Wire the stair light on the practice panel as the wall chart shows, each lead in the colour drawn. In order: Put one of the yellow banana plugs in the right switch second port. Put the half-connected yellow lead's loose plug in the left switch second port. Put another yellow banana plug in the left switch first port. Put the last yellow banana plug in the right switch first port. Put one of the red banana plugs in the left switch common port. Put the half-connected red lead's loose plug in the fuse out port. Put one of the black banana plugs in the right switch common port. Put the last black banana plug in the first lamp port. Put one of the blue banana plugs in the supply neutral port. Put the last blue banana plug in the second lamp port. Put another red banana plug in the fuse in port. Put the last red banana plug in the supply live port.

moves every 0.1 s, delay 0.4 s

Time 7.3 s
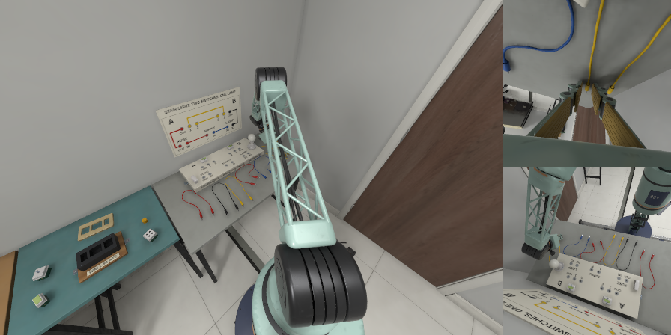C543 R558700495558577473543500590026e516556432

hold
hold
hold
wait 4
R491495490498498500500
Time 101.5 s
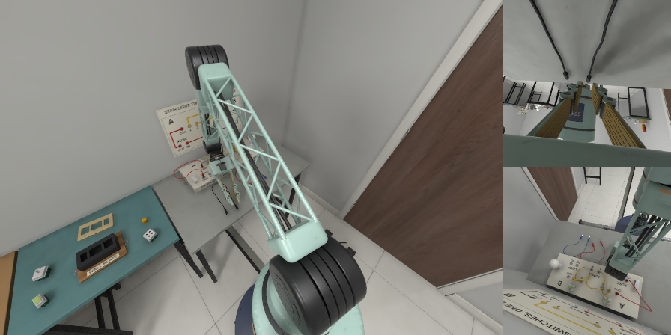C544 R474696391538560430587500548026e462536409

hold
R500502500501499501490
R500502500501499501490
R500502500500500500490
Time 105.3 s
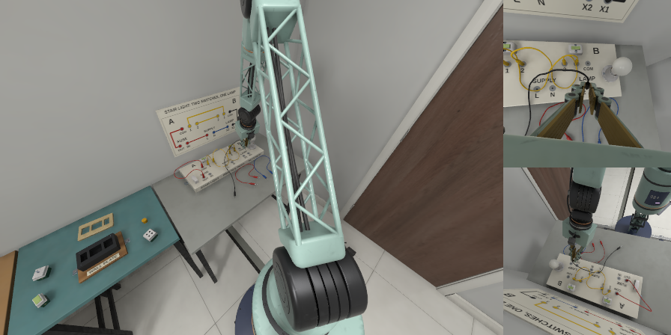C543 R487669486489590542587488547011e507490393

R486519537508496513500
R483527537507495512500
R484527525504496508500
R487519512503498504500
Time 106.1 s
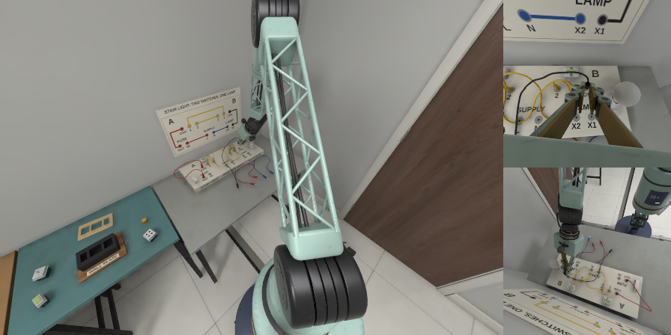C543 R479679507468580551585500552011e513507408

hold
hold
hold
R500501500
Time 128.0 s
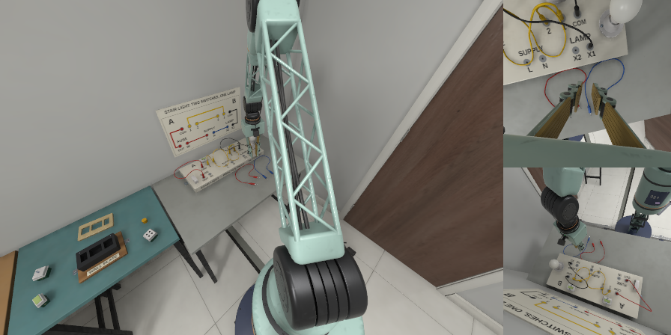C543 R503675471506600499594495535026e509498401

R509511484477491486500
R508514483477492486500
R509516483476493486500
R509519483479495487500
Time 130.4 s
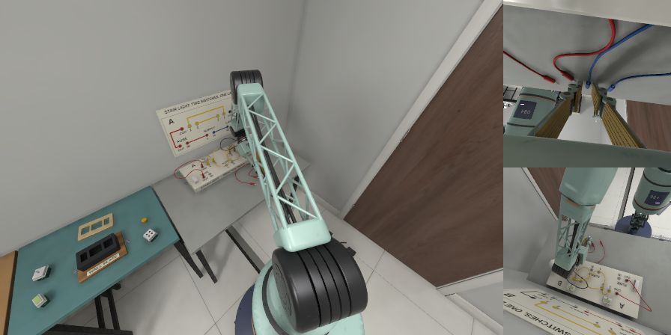C544 R517700449550561438578501563026e492558429

hold
R500501500
hold
hold
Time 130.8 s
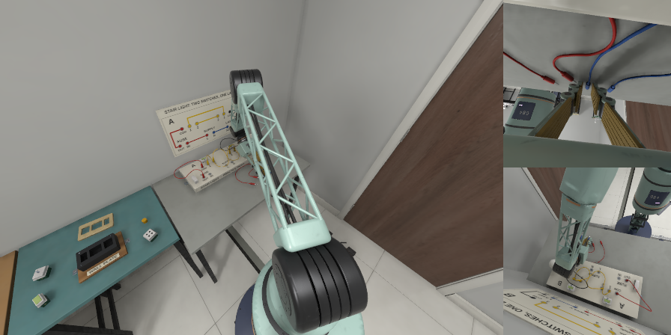C543 R517701450550562439577500564017e492557428

hold
R494488503505499503500
R487476505510499506500
R482468507516500509500
R481471507519501510500
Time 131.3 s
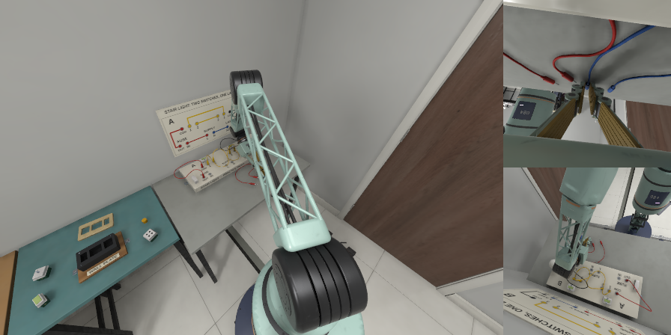C543 R517701450550561439577500563011e492557429

R480473508520502512500
R478475509521502513500
R477476509522503514500
R475478509523504515500
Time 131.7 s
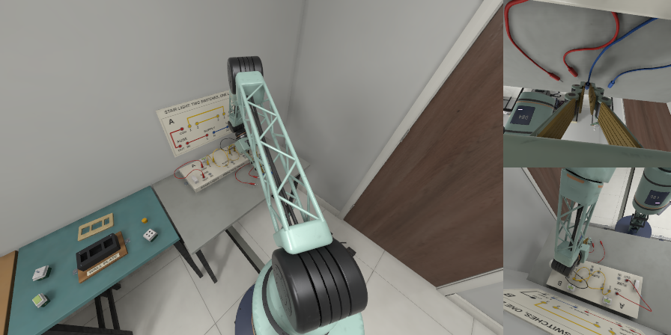C543 R513693451547571448577497564011e492542423

R474479509524505517500
R473482510525506517500
R472485510524506518500
R471488510523505517500
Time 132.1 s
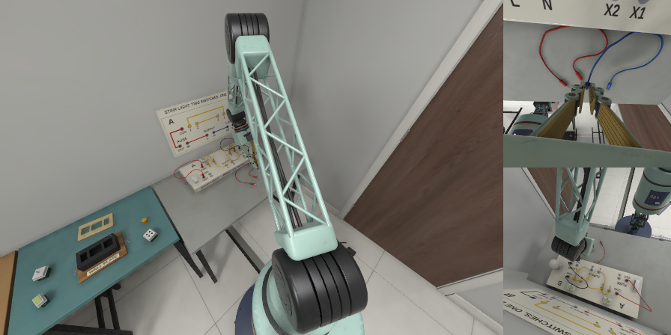C544 R504683454533590471579491561011e494514409

R472491510522504517500
R476494508518502514500
R484498507514501510500
R487500506511500507500
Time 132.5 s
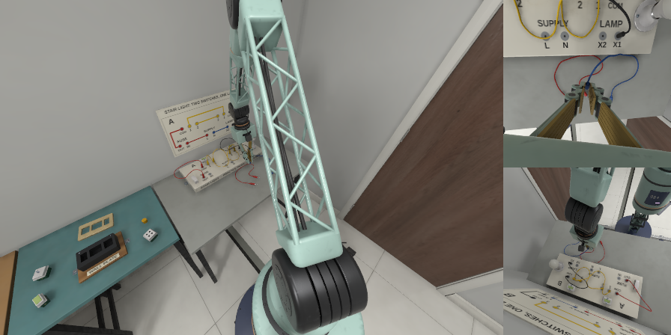C543 R493676459512599502585489551011e499493394

R484501504511499507500
R479502504512500509500
R475506507515502512500
R473510509517504514500
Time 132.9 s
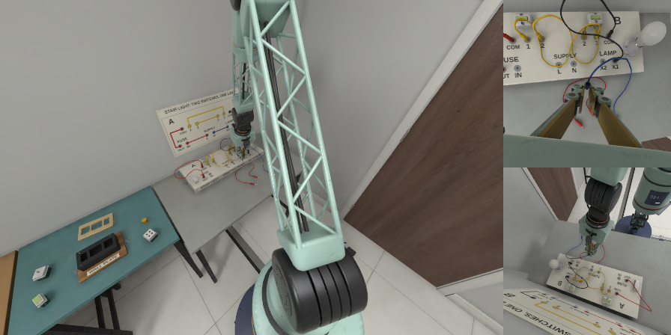C543 R483673462494596528589492545011e501486388

R474515510514503512500
R478519510508501508500
R485519507503499504500
R492514503
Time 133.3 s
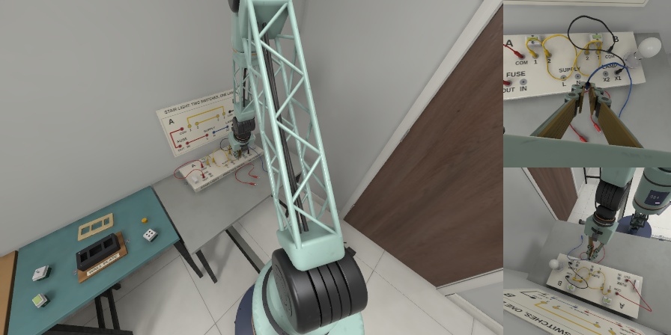C543 R475674465484588544590495543011e499488389

R498508500
hold
R500502500499500500500
hold
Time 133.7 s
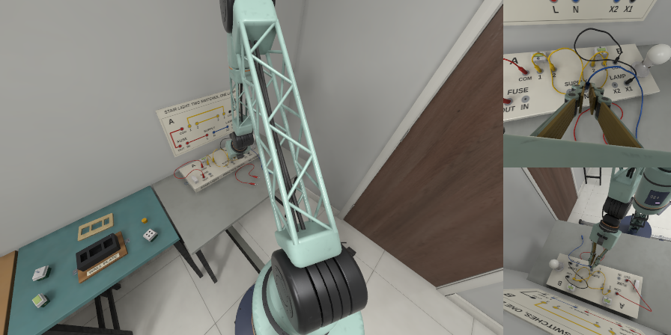C544 R467680468476579556592500540011e494498397

hold
R500501500
R500503500501500500500
R500505501
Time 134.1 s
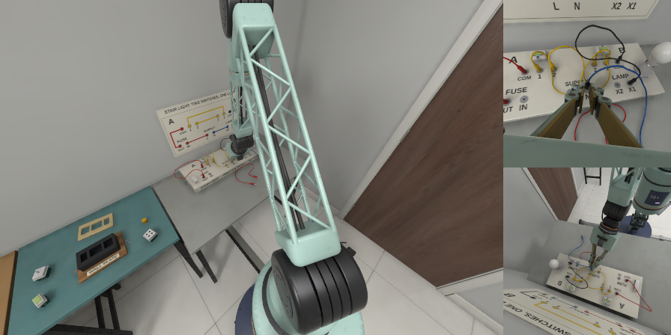C543 R466682469475579556592500540011e494500399

R499506501502500501500
R500506500
R500506500
R500506500
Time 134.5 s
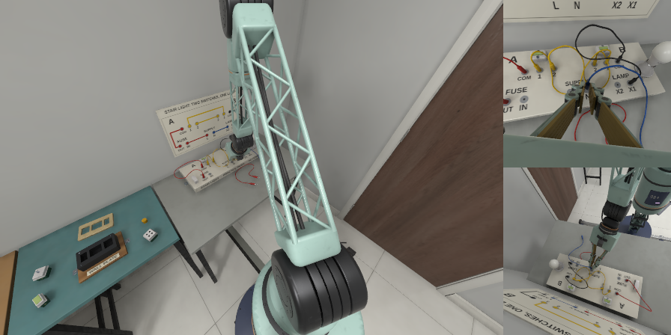C543 R466683469475579556592500540011e494500399

R500506500
R500506500
R500507500
R500509500
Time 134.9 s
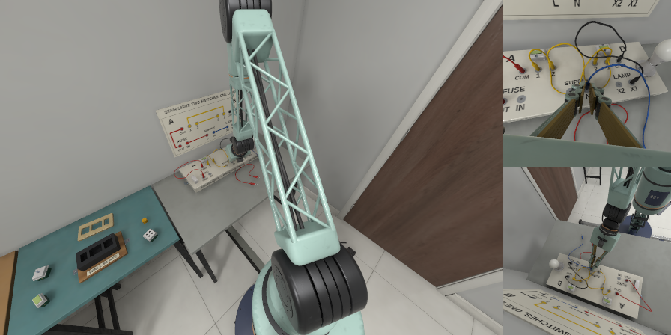C544 R466685469474578557592500540011e493503401

R500509500
R500508500
R500510500
R500511500498500499500
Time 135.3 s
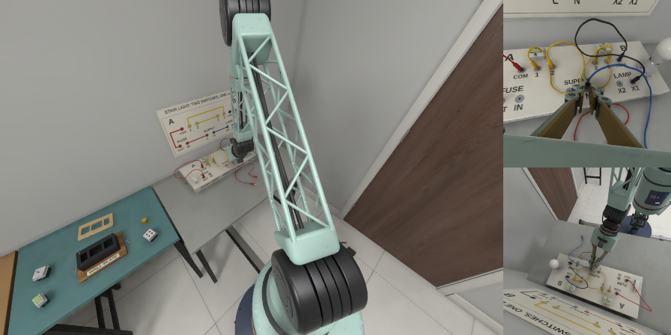C543 R466687469474578558592500540011e493505403

R500513500
R499515500
R499514499
R500515499
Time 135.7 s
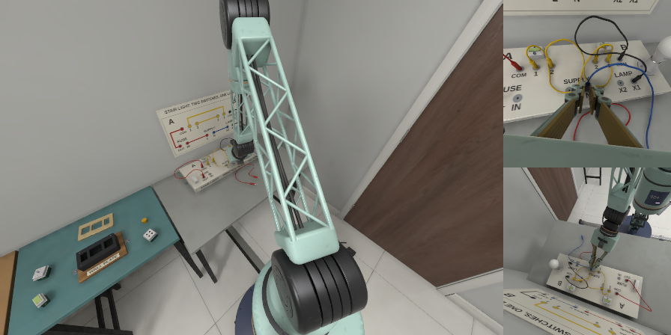C543 R466689469474577559592500540011e492507404

R500516499
R500501500499500500500
hold
hold
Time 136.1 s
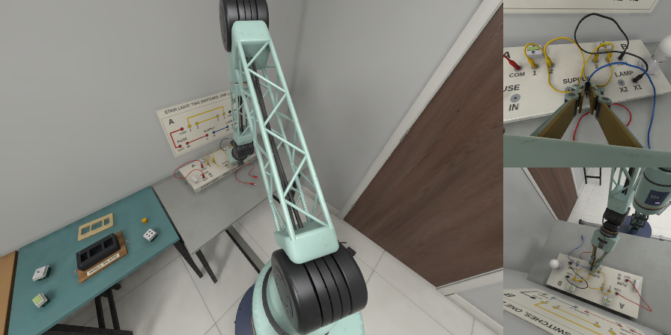C543 R466690470474576559592500540012e492509405

hold
hold
hold
R500500499498500499500
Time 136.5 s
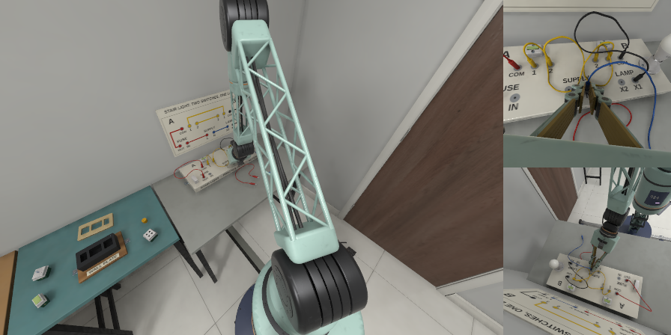C544 R466690469474577558592500540011e492508405

R500499499
hold
hold
R500500499500500500515
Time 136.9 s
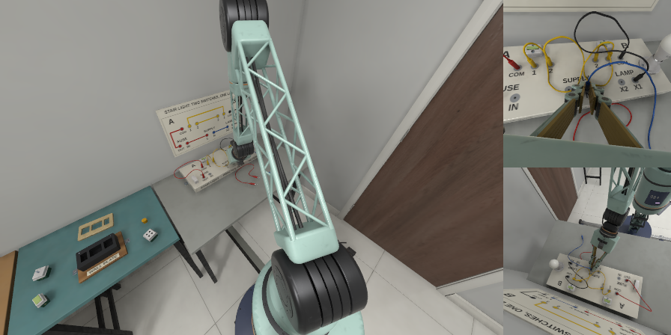C543 R466690469474577559592500540011e492508405

hold
hold
hold
hold
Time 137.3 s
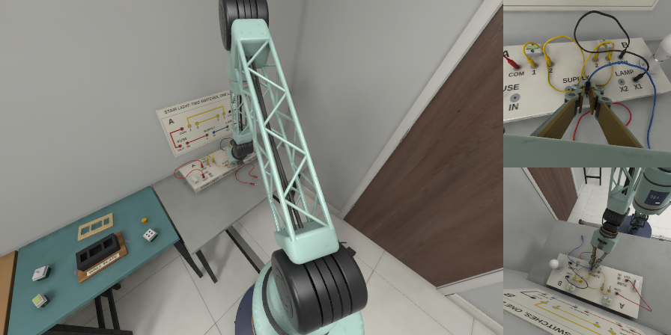C544 R466690469475577558592500540011e492508404

hold
R503494496499499499500
R510483489497498497500
R518474485493496493500
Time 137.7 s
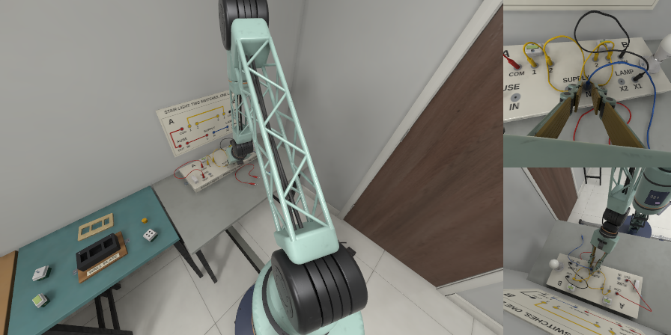C543 R466690469475578557592500540026e492507404

R526473487488494489500
R530476491484493486500
R534479493481496485500
R533483495480499485522
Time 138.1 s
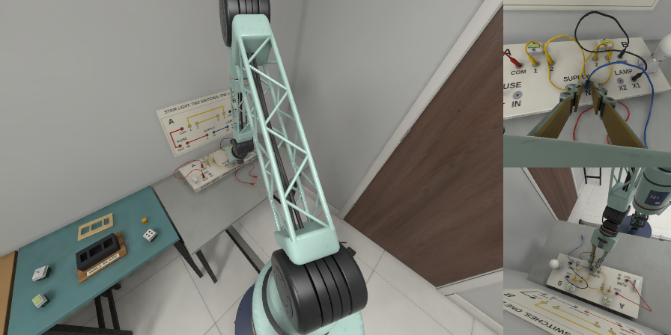C544 R468687467476580556591499541026e493504401

R534487498480499484500
R534488500479497484500
R536490503479495483500
R534495502478493482500
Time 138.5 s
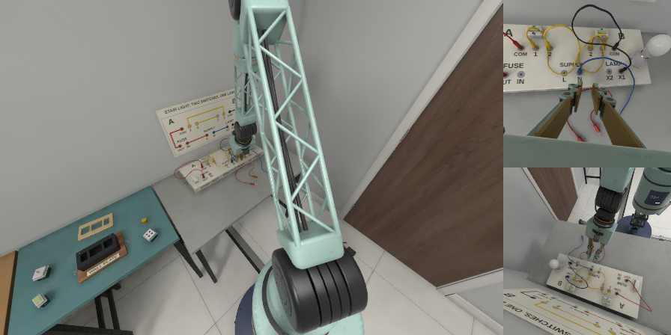C543 R481677462489593535587492549026e501488390

R533498502478491481500
R533499503478491480500
R532502503478493481500
R532506503477494481500
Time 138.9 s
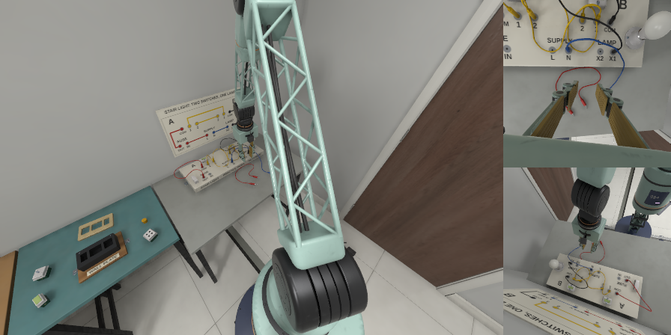C543 R493673461505599511582490556048e502489391

R532508503477495481500
R529510502478496482500
R528512501479497484500
R527516500484499488500
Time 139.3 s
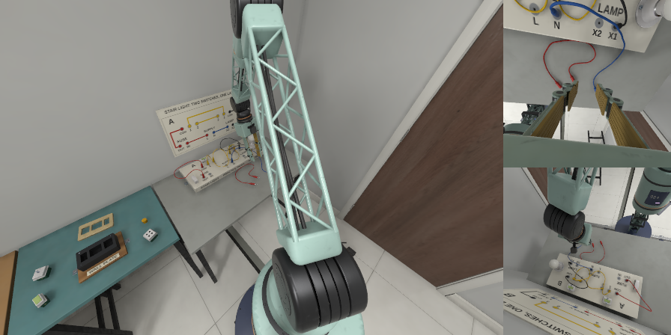C543 R506672462528594482573491568048e500503402

R524518499490501492500
R517515497495501495500
R509512498
R503507499500500498500
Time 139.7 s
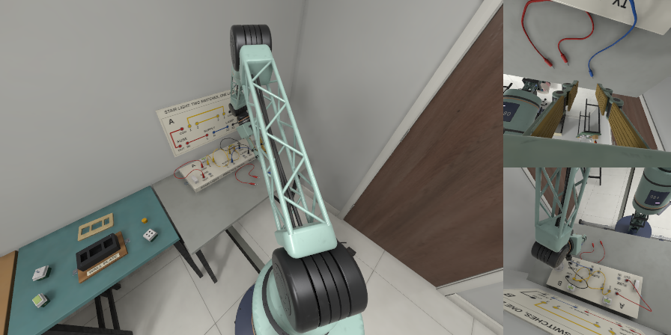C543 R518675463548577457568499574048e497527417

R502503499
hold
R500500500
hold
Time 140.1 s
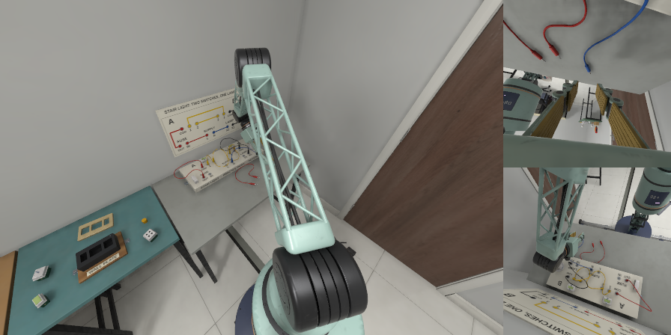C544 R526682462552568449569502573048e498540424

hold
hold
R499501499500495499478
R498502497500490498500
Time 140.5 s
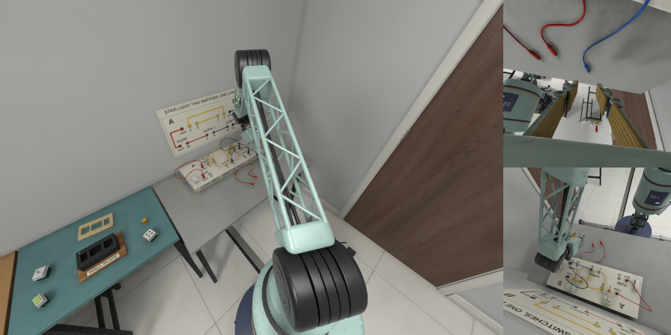C543 R526682462553568449569500573048e498540424

R496503495500486497500
R495504495500483496500
R495504495499481496500
R495504494499481497500
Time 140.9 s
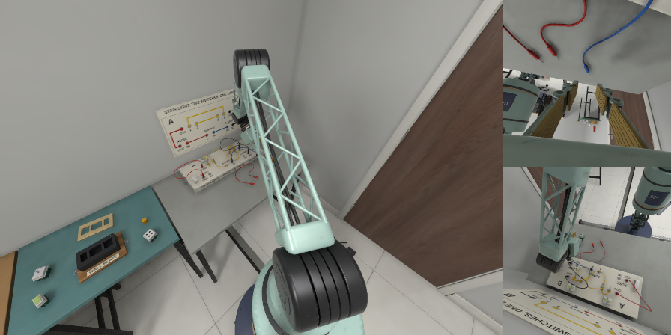C544 R526683462555568452566500575048e497540424

R496507494499485498500
R496511494498490499500
R498515496498495499500
R501515496498499499500
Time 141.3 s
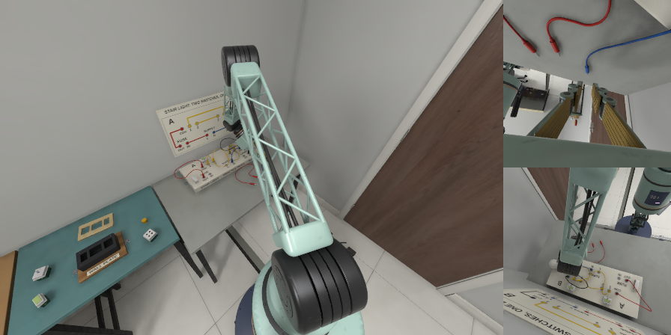C543 R524685460569564466546498589026e488537420

R504515497
R506515498
R507515497
R505514498
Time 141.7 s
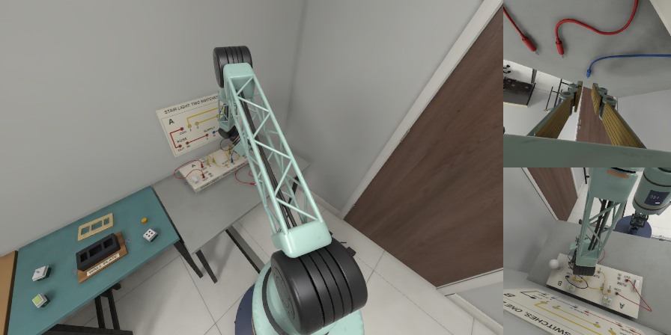C543 R523689457574562473534500594026e481537418

R504512498
R503511499
R502511499
R501510499
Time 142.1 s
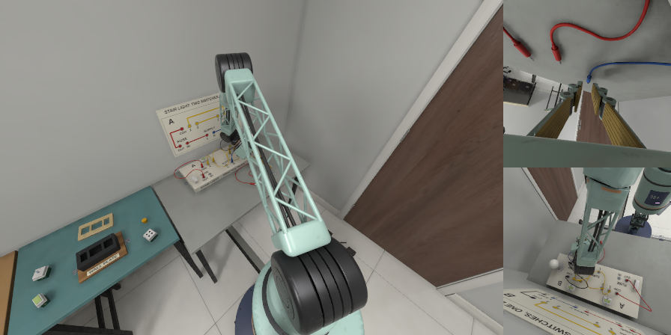C544 R525695456574561472535500594026e482542420

R501506500
hold
R501502500500499501490
R500502500500499501490
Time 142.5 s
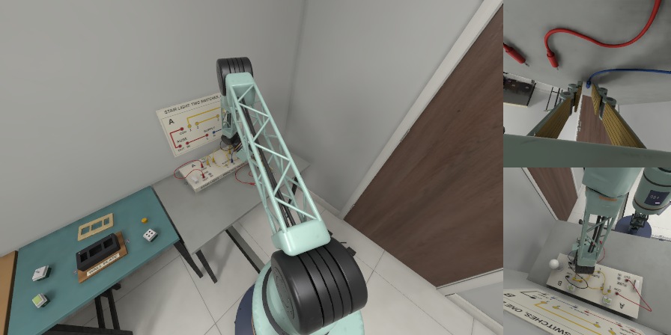C544 R526700456574561472535500594026e482546422

R500502500500500500490
R500502500500500500478
hold
hold
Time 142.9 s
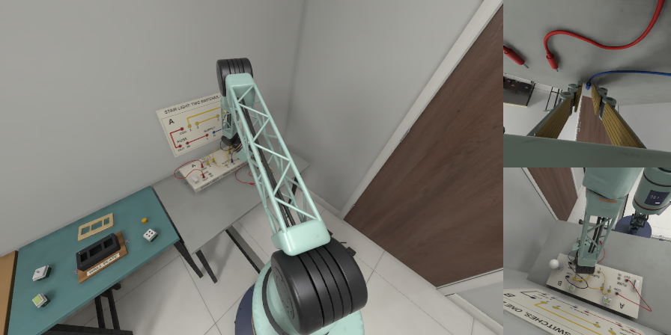C543 R527701456574562473534500594026e482547422

hold
hold
hold
hold
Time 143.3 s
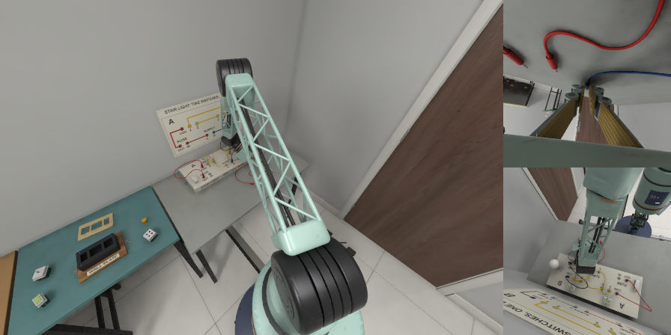C543 R526701456574561473534500594011e482547422

R496490503504502504500
R491478507509503508500
R486468511514505514500
R484469513517507518500
R484471514519510520500
R483474514519511520500
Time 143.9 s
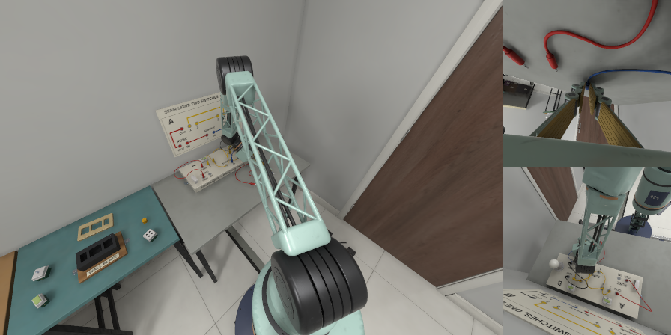C544 R526699456573564475535498594011e482545421

R483478515519511520500
R483481515518511520500
R483483514518512520500
R482484514518512520500
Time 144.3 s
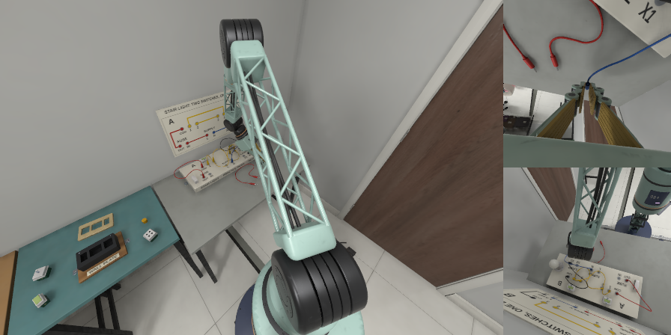C543 R519686462554583487546484587011e490520412

R482487514518512521500
R481489514517512521500
R479491515518510522500
R476492517519508522500
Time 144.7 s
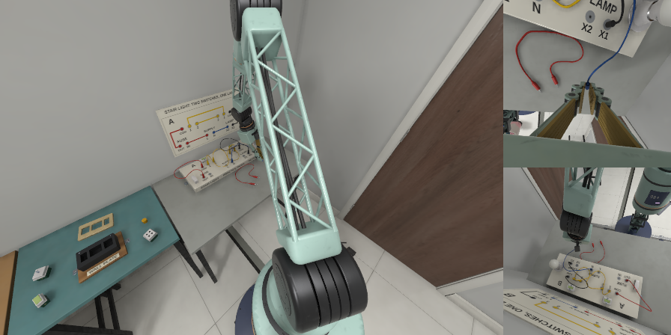C543 R512679468530595504564477573011e500502402

R474495518520505522500
R471500518519503522500
R471507515518506522500
R473511514516508521500
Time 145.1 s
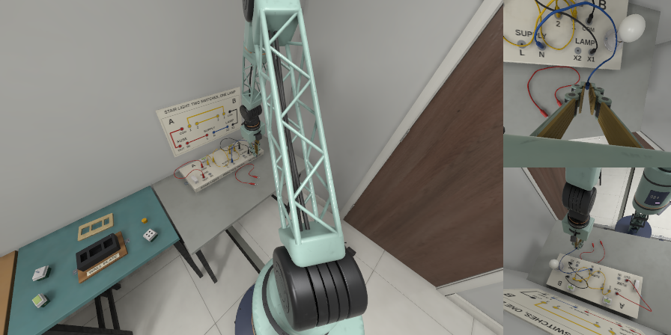C544 R503674474506597525581481556011e508491395

R479514514511507516500
R482519512506504510500
R488518508502501505500
R495514504
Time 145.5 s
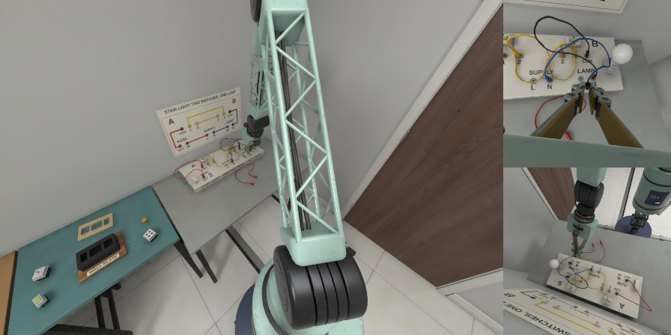C544 R492674481483585549589492545011e513492396

R499508501
hold
R500501500499500500500
R500500500
